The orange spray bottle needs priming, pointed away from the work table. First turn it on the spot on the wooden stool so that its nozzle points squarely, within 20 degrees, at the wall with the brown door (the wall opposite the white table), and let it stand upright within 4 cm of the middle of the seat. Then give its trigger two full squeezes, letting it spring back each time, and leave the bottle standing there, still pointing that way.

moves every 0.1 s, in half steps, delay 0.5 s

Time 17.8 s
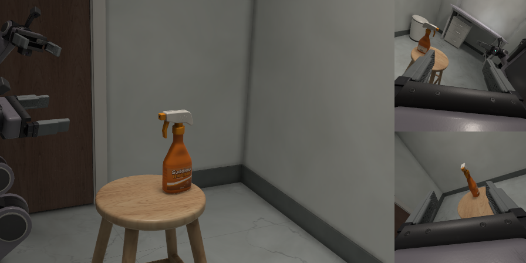C519 R426597557577507563560527424094e321616550 L390582667563507423428469438094e305629709

hold
R500496500 L500496500
R500486500e500486500 L500486500e500486500
R500472500e500470500 L500472500e498470498
R500458500e500458500 L500458500e500460500
R500450500e500456496 L500450500e507456505
R500450500e500456496 L500450500e507456505
R500454500e500458498 L500454500e504458502
R500458500e500460500 L500458500e502460500
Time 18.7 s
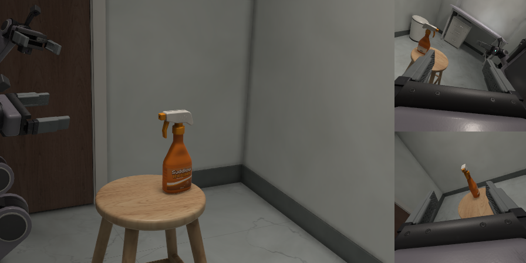C519 R426594557577507563560527424094e321615549 L390579667563507423428469438094e305628709

R500460500e500460500 L500460500e500460500
R500462500e500460502 L500462500e498460498
R500460500e500460500 L500460500e498460498
R500460500e500460500 L500458500e500458500
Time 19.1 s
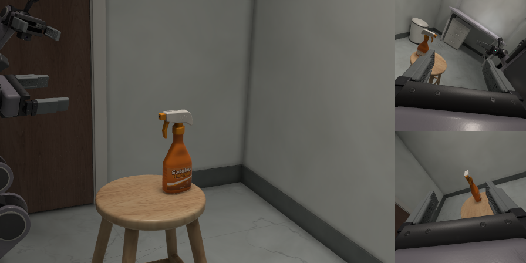C519 R426584557577507563560527424094e321605549 L390569667563507423428469438094e306619710

R500460500e500460500 L500460500e500458500
R500462500e500460502 L500462500e498460498
R500468500e499462506 L500468500e491462495
R500478500e499466508 L500478500e487466493
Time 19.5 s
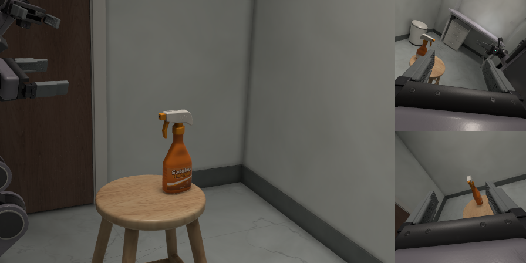C519 R426575557577507563560527424094e321596549 L390560667563507423428469438094e307610710

R500490500
hold
hold
L500496500
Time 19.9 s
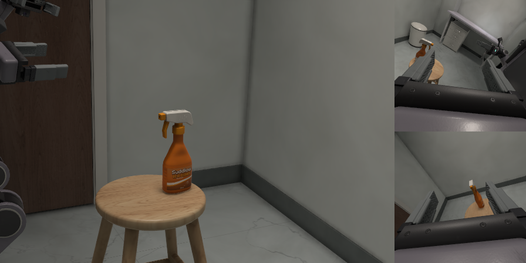C519 R426566557577507563560527424094e321588549 L390551667563507423428470438094e307601709

hold
R502500502
R509502507496500502500
R518506516493500507500
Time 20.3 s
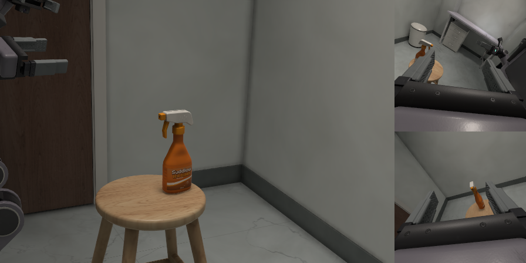C519 R426564557577507563560527424094e321583550 L390550667563507423428469438094e305597708

R536514530487500512500
R553518542482500516500
R566524553478498521500e564500426
R573528560474498523500e595502417
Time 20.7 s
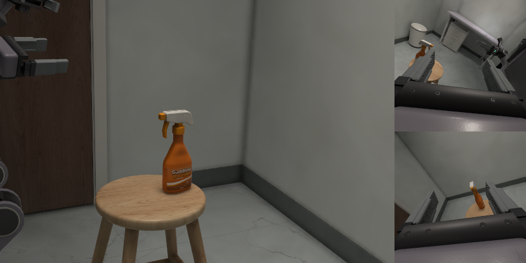C519 R426564557577507563559527424094e321583550 L390549667563507423428469438094e305597709

R575528560473498525500e620504424
R575528560473498525500
R575530558473500525500
R573532558471500526481
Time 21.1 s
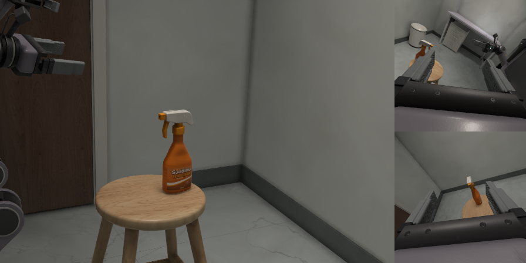C519 R435568565575522562558524422094e325583542 L390549667563507423428469438094e305597709

R573534556470498524500
R573536556472498523500e651468503
R571540554473498525500e640470526
R570544552473498525500e625476550
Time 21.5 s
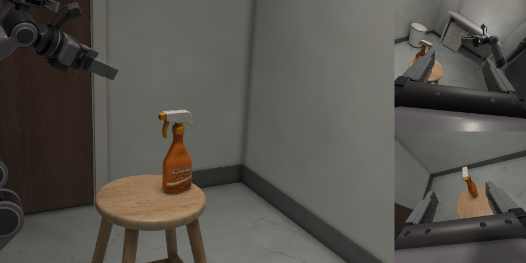C519 R451574579568546557556518419094e350584526 L390549667563507423428470438094e305597709

R568552549474496523500e604486569
R564558549476496521500
R553558540480496516500
R540552532485498512500
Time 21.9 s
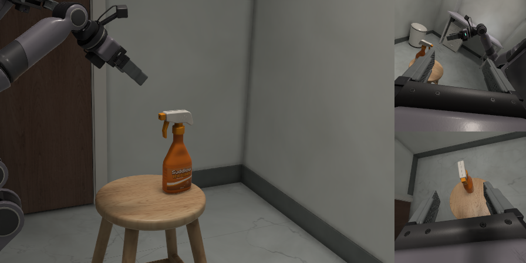C519 R466582592557569545555510417075e384578523 L390549667563507423428469438094e305597709

R525540521493498509500
R514526513496500504500
hold
hold
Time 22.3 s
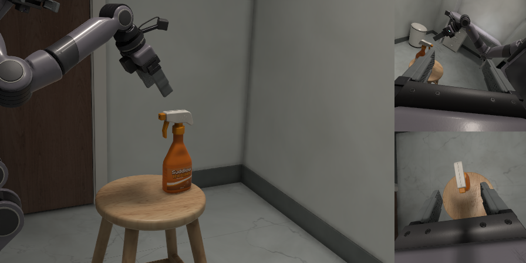C519 R480594602544584531555502417075e407575536 L390549667563507423428469438094e305597709

R500500500
hold
R502502500
R504508504
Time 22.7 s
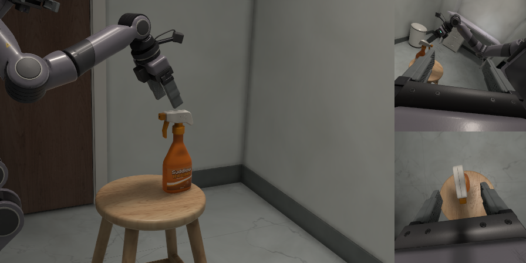C519 R485601606539588526556500417075e413575545 L390549667563507423428469438094e305597709

R509518507500500500477
R515534510
R522546514
R524552515500502500500
R524548513
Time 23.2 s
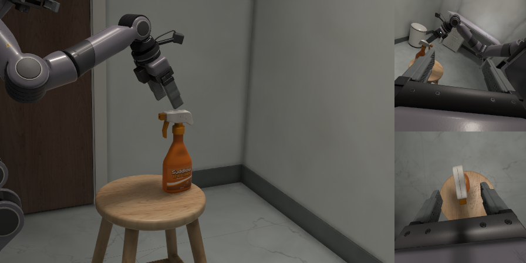C519 R485602606539588526556500417075e412575545 L390549667563507423428469438094e305597709

R517534510
R509520507
R504510504
hold
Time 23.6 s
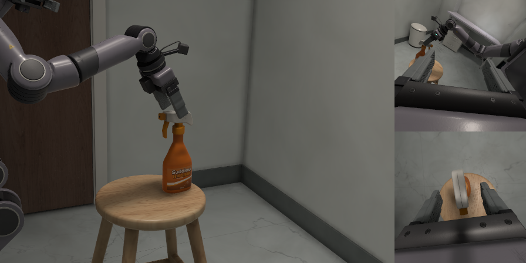C519 R489610608539588526556500417060e413576548 L390549667563507423428469438094e305597709

hold
R500498500500500500465
hold
hold
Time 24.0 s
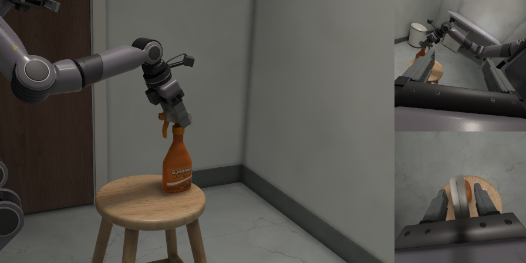C519 R492617610539588526555500417052e414577553 L390549667563507423428469438094e305597709

hold
hold
hold
hold
R500494500
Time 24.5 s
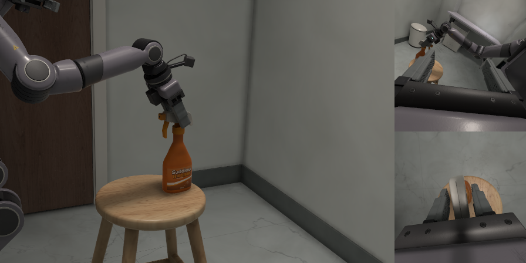C519 R492617610540588526555500417030e414577553 L390549667563507423428469438094e305597709

R500488500
R500482500
R500480500
R500488500
R500490500
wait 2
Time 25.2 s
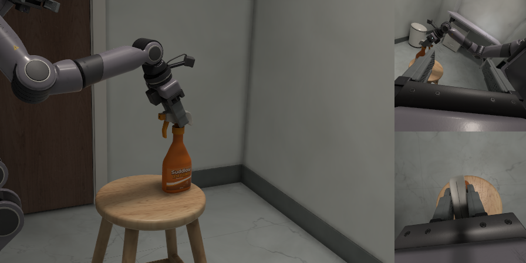C519 R492616610539588526555500417028e414577553 L390549667563507423428469438094e305597709

hold
R500496500502500500500
R498494498502504500500
R498494496500508500500
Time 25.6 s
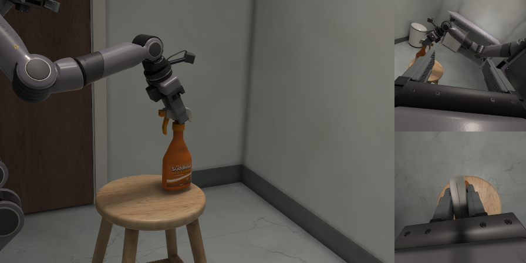C519 R492614610539588526555500417028e414576552 L390549667563507423428469438094e305597709

R495496494500516498500e491512505
R491498493500524500500
R487498491500530500500
R489494489500534500500e496504498
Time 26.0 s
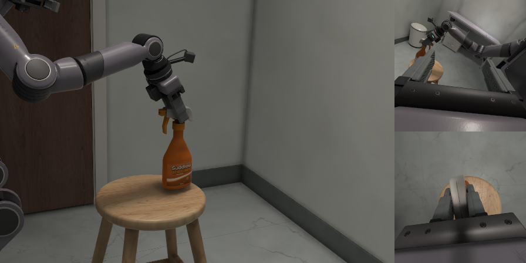C519 R492614610539588526555501416028e414576552 L390549667563507423428469438094e305597709

R487496489500536500500e501498492
R488496487500538500500e505492491
R486498487500538500500e505492493
R488496487500536500500e507490495
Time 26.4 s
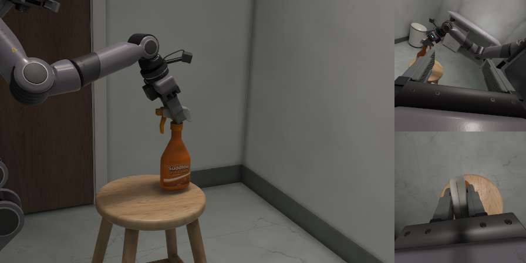C519 R491613609543588520542500409028e413578553 L390549667563507423428469438094e305597709

R487496489500536500500e508490497
R487496489500536500500e510490499
R487496489500536500500e510490501
R486496487500536500500e512490503
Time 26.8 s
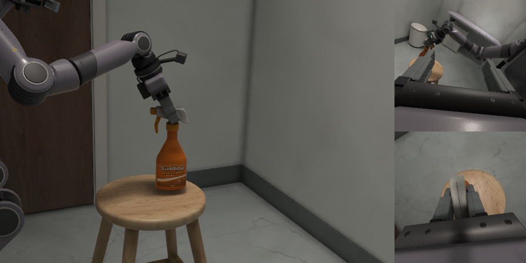C519 R488613606547588508516500401028e412578552 L390549667563507423428469438094e305597709

R487496489500536500500e513488505
R486498487500538500500e513488507
R486496487500538500500e513488507
R485496490500536500500e513488507
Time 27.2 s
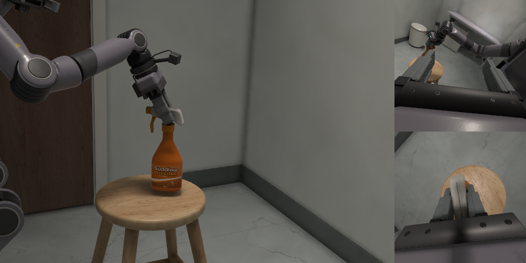C519 R486613604547588495489500401028e414576552 L390549667563507423428469438094e305597709

R485496490500536500500e513488509
R485498490500536500500e513488509
R487500489500536500500e513488511
R487502489500536500500e513488511
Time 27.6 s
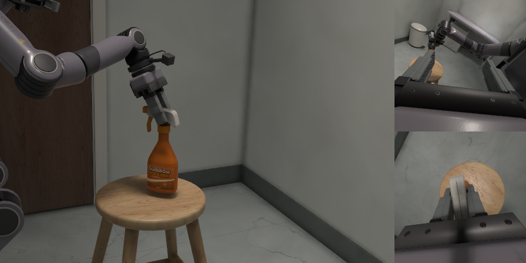C519 R483613601544588482462501408028e417574553 L390549667563507423428469438094e305597709

R485504490500536500500e511488511
R485506492500536500500e511488511
R487506491500532500500e511488509
R489506493500526500500e511490505
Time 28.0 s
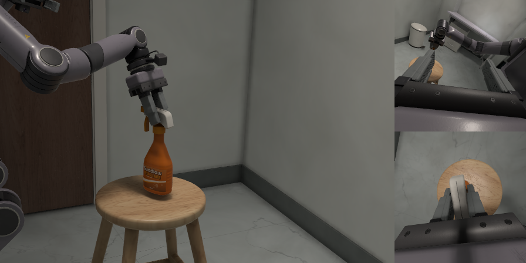C519 R480614599537588471438501422028e419572554 L390549667563507423428469438094e305597709

R491502495500518500500e508490503
R496504496500512500540e506490501
R498502498500506500540
R500500500500502500540e506492499
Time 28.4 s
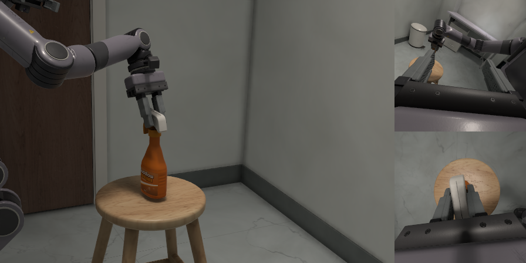C519 R477615596528588462419501441028e422569556 L390549667563507423428469438094e305596709

R500500500498500500540e506492497
R500500500498500500540
R498500500500500502524
hold
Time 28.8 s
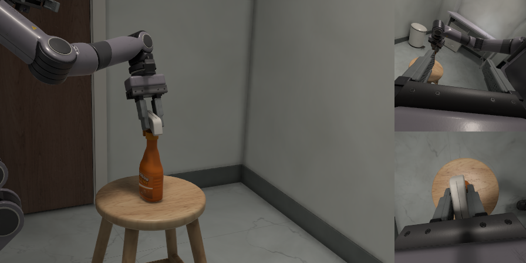C519 R476617595523588459412501452028e423567557 L390549667563507423428470438094e305596709

hold
hold
hold
hold
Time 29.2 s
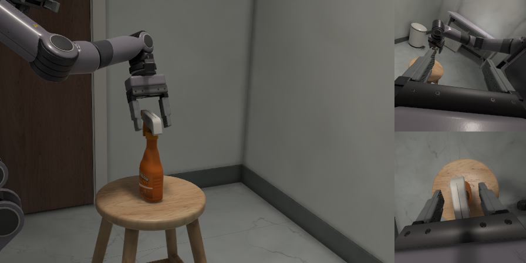C519 R476617595523588458412500452068e424566557 L390549667563507423428469438094e305597709

hold
hold
R498490504e506490499
R493476511500498498500e512480497
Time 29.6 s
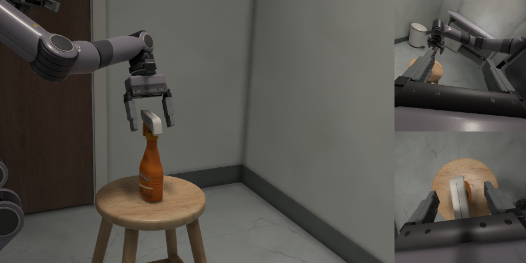C519 R476617595522588459412500452088e424566557 L390549667563507423428469438094e305597709

R490462517500490498500e517468490
R486456522500480500500e519460486
R486460518500472500500e518454480
R489470513500466500500e513456474
R491478509500462500500e505470473
R491480509500462500500e499482474
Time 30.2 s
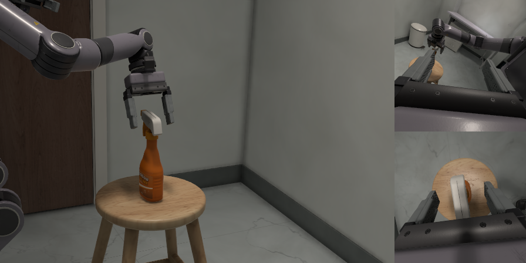C519 R475614596523588459412501452088e425564557 L390549667563507423428469438094e305597709

R491482507500464500500
R493484505498464498500
R491488505498462498500
R490490503500462498500
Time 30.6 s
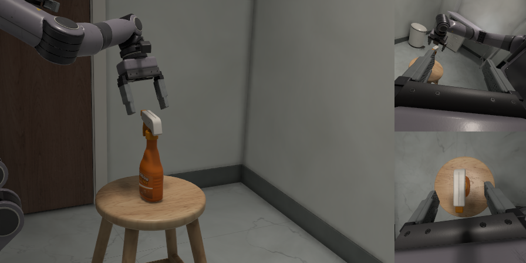C519 R472606600531588464424501435088e429555552 L390549667563507423428469438094e305597709

R490492501500462498500
R490492501500464498500
R490494501500464498500
R490496499498462496500
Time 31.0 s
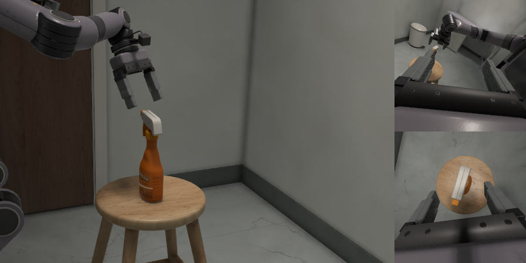C519 R470602601540588474445500417088e428551546 L390549667563507423428469438094e305597709

R490498499498462496500
R488500499500462496500
R488500497501464494500
R489502495501464494500
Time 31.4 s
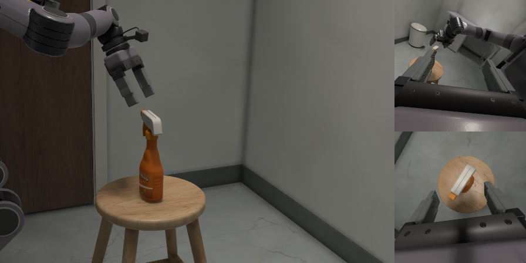C519 R468600602547587486471501404088e426549539 L390549667563507423428469438094e305597709

R489504495501464494500
R487506495501464492500
R487510493501464492500
R487512491503464490500
